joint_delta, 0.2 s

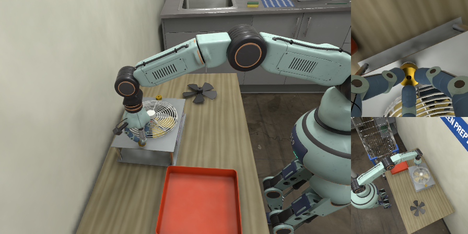R joints -6 60 45 -1 69 65, 677 74 939, 1 0 -100, 52 -85 1, 14, tips 0 -15 147, 13 8 147, -13 7 146. Torso joints 303. Base. Camera 449 660 1563, 11 -75 -65, -99 -9 -7

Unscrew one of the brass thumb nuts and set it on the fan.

R501508490503507218501t500500500i500499501m500502501
